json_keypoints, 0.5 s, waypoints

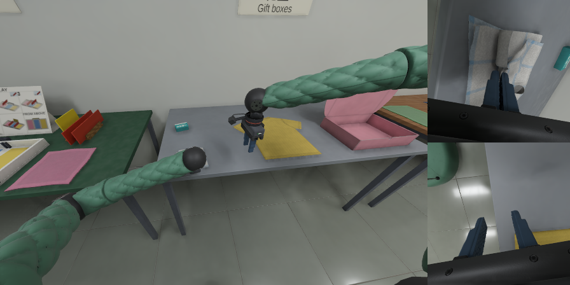R 619 -201 141, 0 0 -100, 99 17 0, 40. L 656 62 26, 66 14 -74, 73 15 67, 2. Base. Camera 147 -8 550, 78 -6 -62, -8 -100 0
{"right": {"points": [619.7, -200.7, 261.2, 590.0, -205.7, 141.3, 648.8, -195.5, 141.2]}, "left": {"points": [577.6, 44.8, 115.2, 664.4, 63.4, 33.6, 648.3, 59.9, 18.8]}, "base": [0.0, 0.0, 0.000]}

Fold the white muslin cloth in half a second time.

{"right": {"points": [619.7, -200.7, 261.2, 590.0, -205.7, 141.2, 648.7, -195.5, 141.1]}, "left": {"points": [588.1, 46.8, 124.4, 690.7, 68.7, 57.7, 643.7, 58.7, 13.9]}}
